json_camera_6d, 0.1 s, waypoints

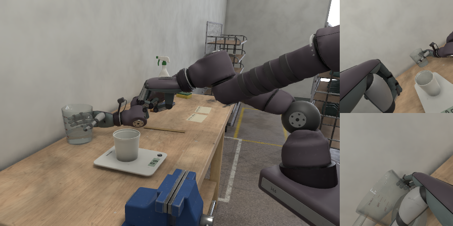R -375 46 1081, -75 31 -58, -66 -25 71, 114, tips 15 -30 134, 21 111 140, 4 111 140, -12 112 135, -28 101 121. L -65 5 784, -43 81 39, 85 51 -12, 0, tips 22 -47 90, 16 -42 141, 6 -35 80, -9 -32 70, -22 -31 63. Camera 466, 3 -95 -31
{"right": {"position": [-0.375, 0.046, 1.081], "rotation": [-0.078, -0.916, -0.393, -0.656, -0.250, 0.712], "gripper": 0.114, "thumb": [0.015, -0.030, 0.134], "index": [0.021, 0.111, 0.140], "middle": [0.004, 0.111, 0.140], "ring": [-0.012, 0.112, 0.135], "little": [-0.028, 0.101, 0.121]}, "left": {"position": [-0.065, 0.005, 0.784], "rotation": [0.295, -0.284, 0.912, 0.853, 0.508, -0.118], "gripper": 0.000, "thumb": [0.022, -0.047, 0.090], "index": [0.016, -0.042, 0.141], "middle": [0.006, -0.035, 0.080], "ring": [-0.009, -0.032, 0.070], "little": [-0.022, -0.031, 0.063]}}

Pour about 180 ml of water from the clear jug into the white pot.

{"right": {"position": [-0.375, 0.045, 1.081], "rotation": [-0.077, -0.916, -0.395, -0.660, -0.250, 0.708], "gripper": 0.114, "thumb": [0.015, -0.026, 0.137], "index": [0.021, 0.110, 0.140], "middle": [0.004, 0.104, 0.141], "ring": [-0.012, 0.105, 0.136], "little": [-0.028, 0.101, 0.121]}, "left": {"position": [-0.065, 0.006, 0.785], "rotation": [0.296, -0.286, 0.912, 0.855, 0.504, -0.119], "gripper": 0.000, "thumb": [0.022, -0.047, 0.090], "index": [0.015, -0.042, 0.141], "middle": [0.006, -0.035, 0.080], "ring": [-0.009, -0.032, 0.070], "little": [-0.022, -0.031, 0.063]}}
